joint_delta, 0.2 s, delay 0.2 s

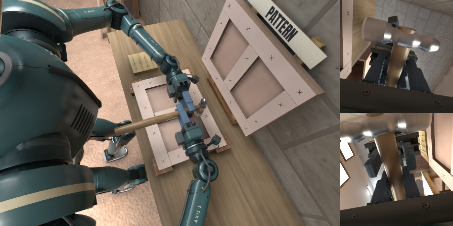R joints 41 56 -62 111 -24 40 -5, 390 -50 159, 1 100 0, -2 0 -100, 22. L joints 66 37 -90 101 -1 27 -21, 421 -68 159, -1 -100 0, 3 0 100, 40. Torso joints 350. Base. Camera 253 -263 646, 19 39 -90, 94 -34 5

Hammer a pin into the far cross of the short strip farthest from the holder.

R500500501501500499498478 L499553503517492535497473 B500500500
